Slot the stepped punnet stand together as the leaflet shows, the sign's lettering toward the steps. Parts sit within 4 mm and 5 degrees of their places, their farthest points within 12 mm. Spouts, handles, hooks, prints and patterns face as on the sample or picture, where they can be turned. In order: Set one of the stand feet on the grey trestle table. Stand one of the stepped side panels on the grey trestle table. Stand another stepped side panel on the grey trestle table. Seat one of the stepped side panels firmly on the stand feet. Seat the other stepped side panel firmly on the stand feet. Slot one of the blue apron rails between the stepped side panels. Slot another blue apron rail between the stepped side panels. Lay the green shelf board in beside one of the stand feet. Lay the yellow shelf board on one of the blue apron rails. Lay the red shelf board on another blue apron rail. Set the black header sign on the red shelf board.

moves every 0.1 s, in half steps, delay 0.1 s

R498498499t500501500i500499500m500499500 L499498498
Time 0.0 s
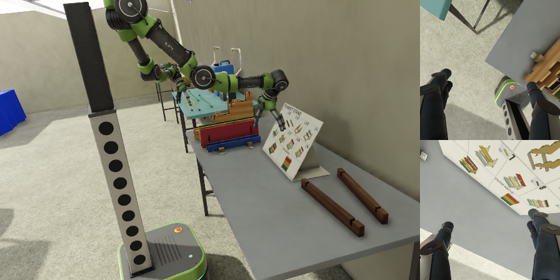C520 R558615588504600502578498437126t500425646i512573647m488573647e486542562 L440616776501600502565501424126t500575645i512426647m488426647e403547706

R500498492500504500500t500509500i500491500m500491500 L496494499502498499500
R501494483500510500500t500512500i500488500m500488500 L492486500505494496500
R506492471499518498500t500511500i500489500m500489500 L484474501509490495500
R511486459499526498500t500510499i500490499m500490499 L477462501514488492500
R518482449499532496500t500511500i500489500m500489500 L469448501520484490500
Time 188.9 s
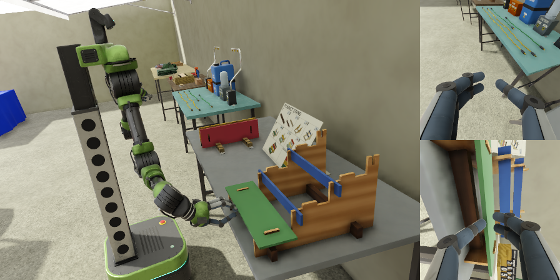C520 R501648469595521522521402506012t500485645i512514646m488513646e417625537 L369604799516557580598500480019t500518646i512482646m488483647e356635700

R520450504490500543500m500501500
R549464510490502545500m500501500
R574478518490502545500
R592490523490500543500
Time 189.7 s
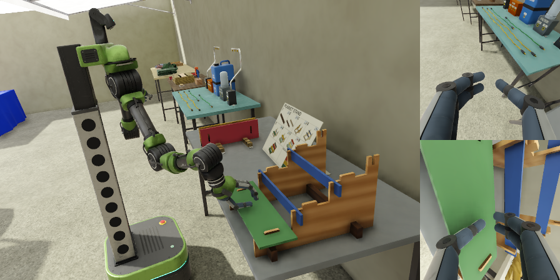C520 R522643474575564517562423516014t500484645i512514647m488515646e437615532 L369604799516557580598500480019t500518646i512482646m488483647e356635700

R523530506
R505534503
R498530501
R496522501t500499501
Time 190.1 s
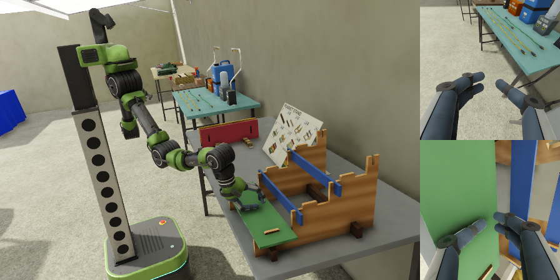C520 R524647475572568516566427517009t500488643i512514647m488515646e440613532 L369604799516557580598500480019t500518646i512482646m488483647e356635700

Rt500495502
R501496502t500493503
R502478501t500490504
R502462501t500489504
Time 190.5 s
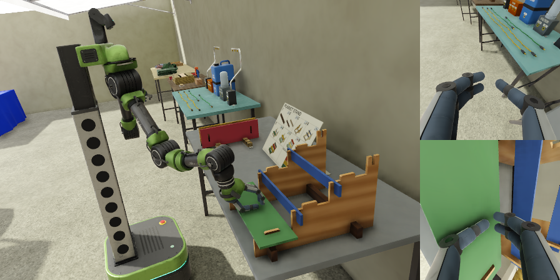C520 R524647475571568516566427517010t500487644i512514647m488515646e440613532 L369604799516557580598500480019t500518646i512482646m488483647e356635700

R501452502t500491503
R496460501t500498501
Rt500502499
Rt500504499
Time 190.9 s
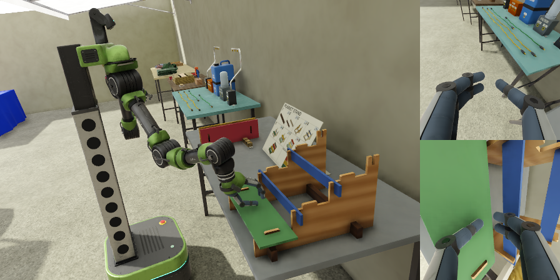C520 R525641475572568516566427517016t500481646i512514647m488515646e441612531 L369604799516557580598500480019t500518646i512482646m488483647e356635700

R498496501
hold
hold
R496494514498502494500t500499500i500502500m500502500
R495490531498504488500
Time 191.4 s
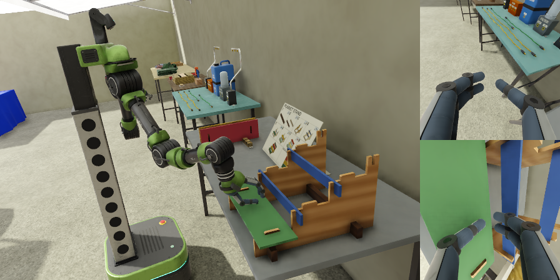C520 R525641475572568516565426517014t500483646i512515647m488515646e441613531 L369604799516557580598500480019t500518646i512482646m488483647e356635700

R494484556499506482500
R492476579499508477500
R492472605501510475500
R489470624504512472500
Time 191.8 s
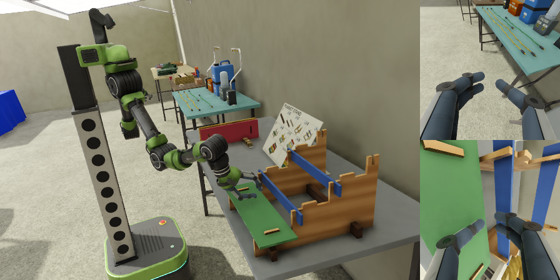C520 R524637489581558511556418514017t500483646i512516647m488516647e434621541 L369604799516557580598500480019t500518646i512482646m488483647e356635700

R489470637507514475500
R491472645510516476500
R494476646513516481500
R495482645516516485500
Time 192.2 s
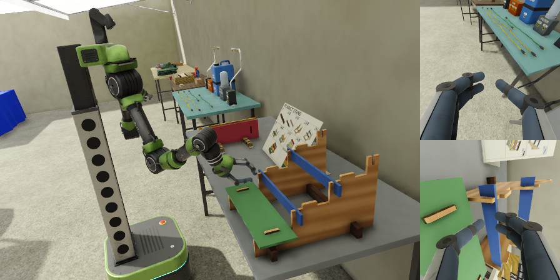C520 R523633512588546506546411504017t500483646i512516647m488516647e424630557 L369604799516557580598500480019t500518646i512482646m488483647e356635700

R495488645519518488500
R498492647522518491500
R498498647526520496500
R500502646527520500500
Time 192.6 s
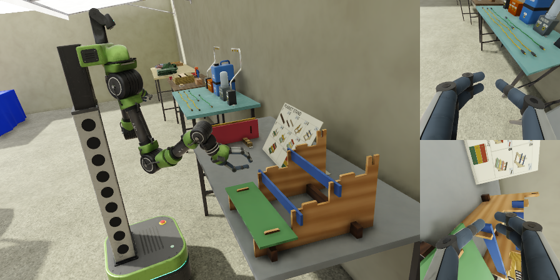C520 R523631534591542502542410490017t500483646i512516647m488516647e415635569 L369604799516557580598500480019t500518646i512482646m488483647e356635700

R502506646528522504500
R502510646529522506500
R502512646530522510500
R501514644531522514500
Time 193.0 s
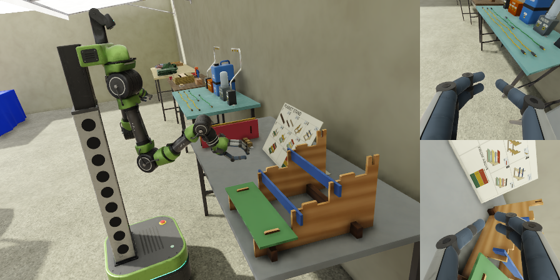C520 R523633558589545497542414471017t500483646i512516647m488516647e409636575 L369604799516557580598500480019t500518646i512482646m488483647e356635700

R503514643530522516500
R503514643530522518500
R501512644529522519500
R501510644529522521500
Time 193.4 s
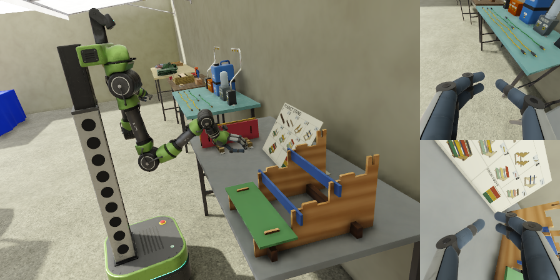C520 R524636582584555493545425451017t500483646i512516647m488516647e411636578 L369605799516557580598500480019t500518646i512482646m488483647e356635700

R499508644528522523500
R499504644528522523500
R497500645526522526500
R497496645526520526500
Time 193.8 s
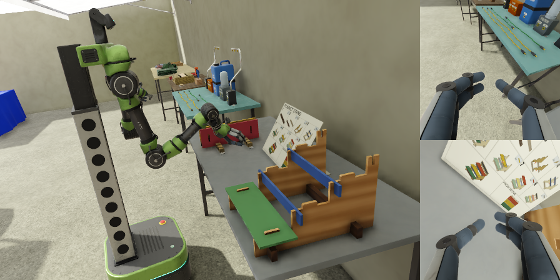C520 R524637606575566492546440435017t500483646i512516647m488516647e419634583 L369605799516557580598500480019t500518646i512482646m488483647e356635700

R495494643524520526500
R493490644523520529500
R492486642521520529500
R490482643522520531500
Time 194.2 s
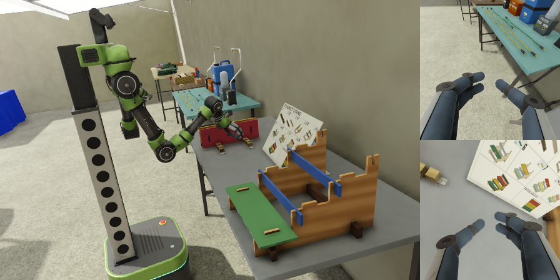C520 R523636630562578493546456423017t500482646i512516647m488516647e429631591 L369605799516557580598500480019t500518646i512482646m488483647e356635700

R489478643520520532500
R486474642520520532500
R485470640518520532500
R483468639517520535500
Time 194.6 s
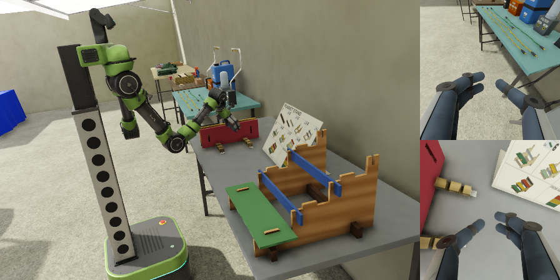C520 R521633655546588495542473414017t500482646i512516647m488516647e440624603 L369605799516557580598500480019t500518646i512482646m488483647e356635700

R481464637515520537500
R479462638513520538500
R477462634511522538500
R476464630510524539500
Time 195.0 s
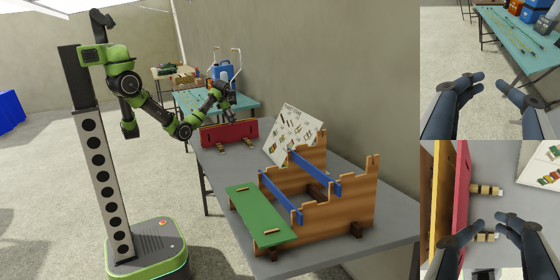C520 R516627681523597497534489407017t500482646i512516647m488516647e449613616 L369605799516557580598500480019t500518646i512482646m488483647e356635700

R474472623508524539500
R476486609507522538500
R482514580504518528500
R488542552504512520500
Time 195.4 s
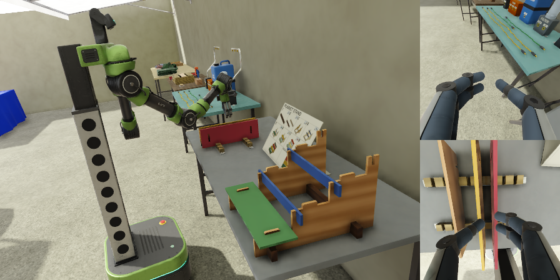C520 R513625697504600498525497403017t500482646i512516647m488516647e455600627 L369605799516557580598500480019t500518646i512482646m488483647e356635699

R492554523
R496550507
R498532501
hold
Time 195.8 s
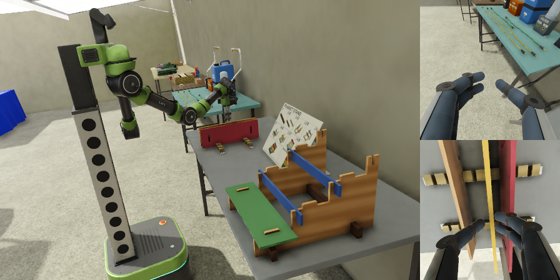C520 R512634700500600499522499402017t500482646i512516647m488516647e454600628 L369605799516557580598500480019t500518646i512482646m488483647e356635699

hold
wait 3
R499498496
R500498494
hold
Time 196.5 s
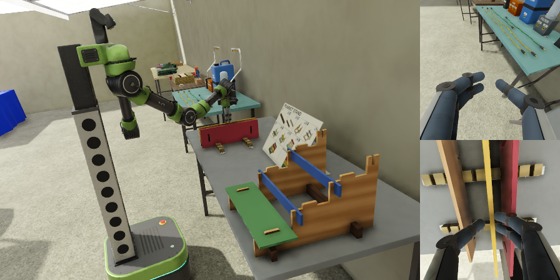C520 R512634700500600499522499403017t500482646i512516647m488516647e454601628 L369605799516557580598500480019t500518646i512482646m488483647e356635699

hold
R499498496
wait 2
R499516496500502500500
R499532496
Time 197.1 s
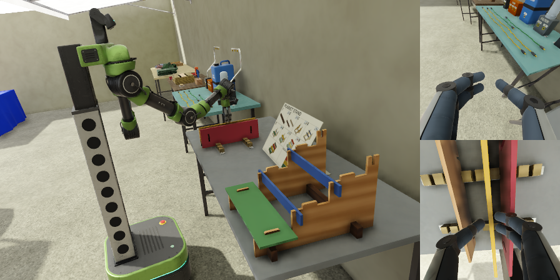C520 R512634700500600499522499402017t500482646i512516647m488516647e454601627 L369605799516557580598500480019t500518646i512482646m488483647e356635699

R499542496
R499540496502502499500
R499526496
R499514496
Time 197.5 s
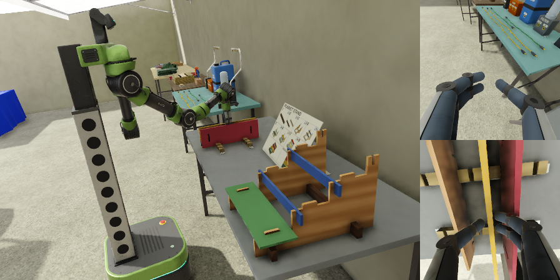C520 R512641700500600500521500402017t500482646i512516647m488516646e453603626 L369605799516557580598500480019t500518646i512482646m488483647e356635699

hold
hold
hold
Rt500505500i500496500m500496500
Rt500506500i500495500m500495500
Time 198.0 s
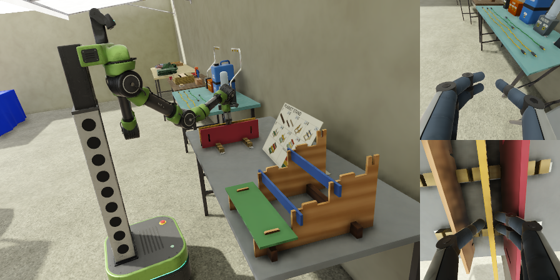C520 R512642700500600500521500402015t500483646i512516647m488516646e453603626 L369605799516557580598500480019t500518646i512482646m488483647e356635699

Rt500506500i500495500
Rt500506500i500495500m500495500
Rt500504500i500495500m500495500
Rt500506497i500495498m500496498
Rt500518490i500487493m500487494
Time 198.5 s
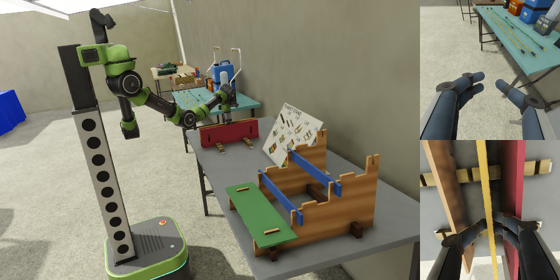C520 R512641700500600500521500402006t500488647i512511648m488511647e453603626 L369605799516557580598500480019t500518646i512482646m488483647e356635699

Rt500528482i500479488m500480489
Rt500529481i500477487m500477488
R498496499t500528482i500476488
Rt500527483
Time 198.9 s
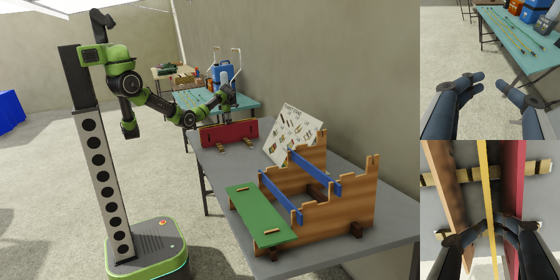C520 R512642700500600500521500402002t500491644i512511646m488511646e453603626 L369605799516557580598500480019t500518646i512482646m488483647e356635700

hold
Rm500477488
hold
R499494498
R499480498
R499462498
R499452498
R499450498
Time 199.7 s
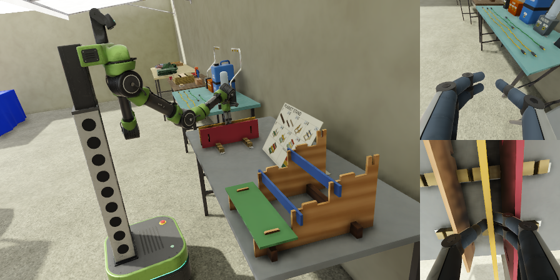C520 R512638700500600500521500402002t500491644i512511646m488511646e453602626 L369605799516557580598500480019t500518646i512482646m488483647e356635700

R497464497
hold
hold
hold
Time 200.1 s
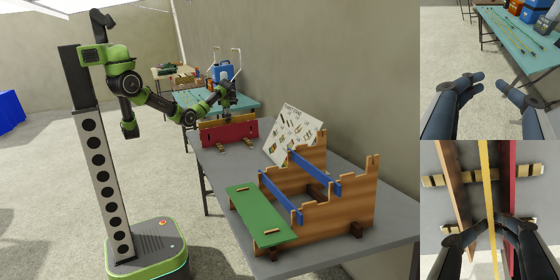C520 R512633700500600500521500402002t500491644i512511646m488511646e454602627 L369605799516557580598500480019t500518646i512482646m488483647e356635699

hold
R499480498
R501460498
R506430500505500496500
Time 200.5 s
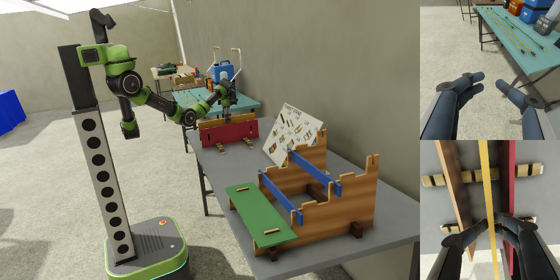C520 R512631700500600500521500402002t500491644i512511646m488511646e454601627 L369605799516557580598500480019t500518646i512482646m488483647e356635699

R512408498510502491500
R521386494518502484500
R529374485523502479500
R535368471528500475500
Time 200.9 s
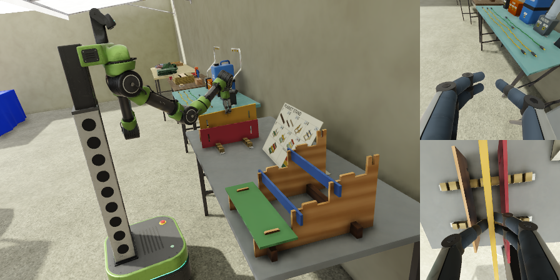C520 R516615700507599508520506402002t500491644i512511646m488511646e456599627 L369605799516557580598500480019t500518646i512482646m488483647e356635699

R541370454529500471500t500526484i500475487m500476487
R543380435528498469500
R544390418525498465500
R544404403523496464500
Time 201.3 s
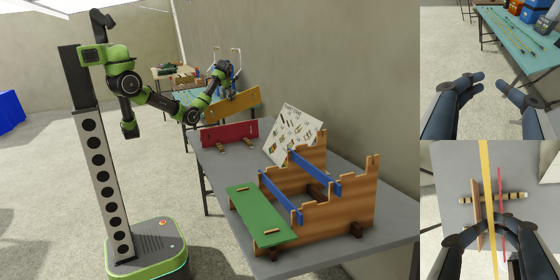C520 R523595691524594524523518404002t500491644i512511646m488511646e459600622 L369605799516557580598500480019t500518646i512482646m488483647e356635699

R543414393518496461500
R542426383515494460500
R538436376511494459500
R536446368506494458500
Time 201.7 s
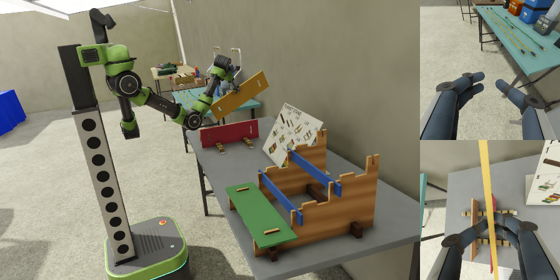C520 R531582673543584534530521407002t500491644i512511646m488511646e462604611 L369605799516557580598500480019t500518646i512482646m488483647e356635700

R533454365504496457500
R528462362499496456500
R525468361497496455500
R523472360493496456500
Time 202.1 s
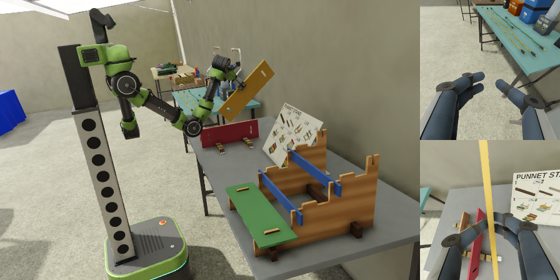C520 R537574648564568536538512408002t500491644i512511646m488511646e462609599 L369605799516557580598500480019t500518646i512482646m488483647e356635700

R520476358491496457500
R516480357489496457500
R511486357487498456500
R509488355484498455500
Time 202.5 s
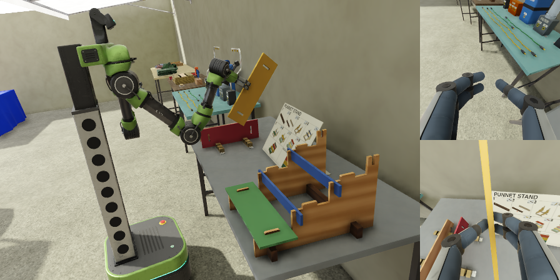C520 R541571628576555534541499409002t500491644i512511646m488511646e460614586 L369604799516557580598500480019t500518646i512482646m488483647e356635700

R505490357481498456500
R503492355479498456500
R499494356477498457500
R497498357475500457500t500525485i500475486
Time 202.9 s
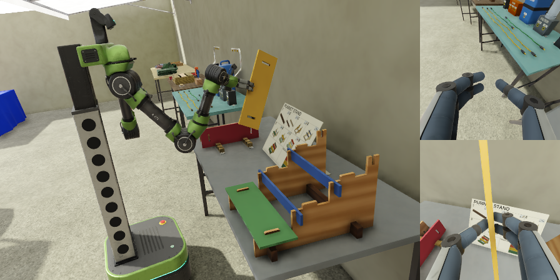C520 R542570604588537530540478411002t500491644i512511646m488511646e455618574 L369604799516557580598500480019t500518646i512482646m488483647e356635700

R495500357475500457500
R493502358473500458500
R491504359471502461500
R489508359470502461500
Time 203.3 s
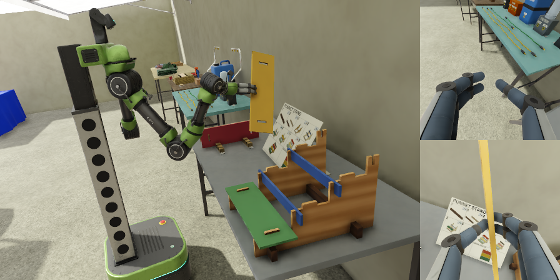C520 R542570580595520526532457416002t500491644i512511646m488510646e447622564 L369604799516557580598500480019t500518646i512482646m488483647e356635700

R487512358468502464500
R485516358466502464500
R483518359467504466500
R481522360465504467500
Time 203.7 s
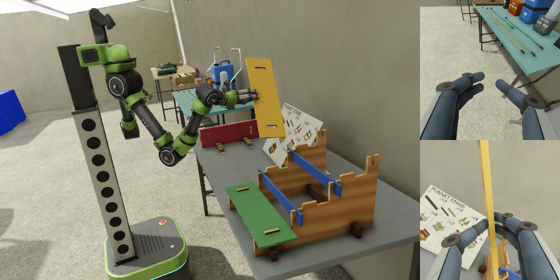C520 R539572554597503522519434427002t500491644i512511646m488511646e440624556 L369604799516557580598500480019t500518646i512482646m488483647e356635700

R481528360466506469500
R480534362464506471500
R480538364463506475500
R479542366462506478500
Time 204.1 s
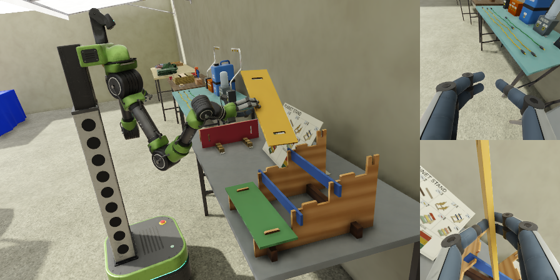C520 R537578531598492520505419442002t500491644i512511646m488511646e434625551 L369604799516557580598500480019t500518646i512482646m488483647e356635700

R479548366463508480500
R478554369463508482500
R479562373462508486500
R480568377464506490500
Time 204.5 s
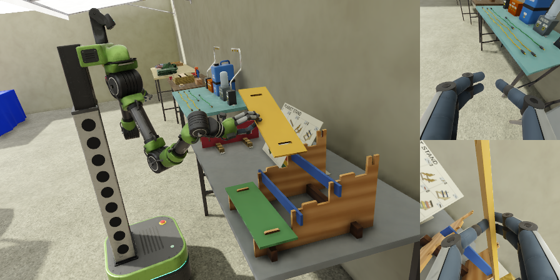C520 R534588509597487519495408460002t500491644i512511646m488511646e430625546 L369604799516557580598500480019t500518646i512482646m488483647e356635700

R481574380462506492500t500524487i500474486m500476487
R483580386463504496500
R486586391462504499500
R493594400463504503500
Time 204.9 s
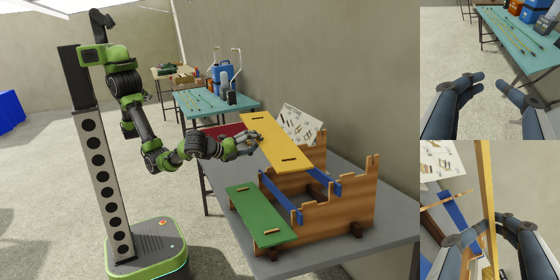C520 R532600492597488520493403478002t500491644i512511646m488511646e428623540 L369604799516557580598500480019t500518646i512482646m488483647e356635700

R500598408464502506500
R512598428471500507500
R524590447477500507500
R536576475485500505500
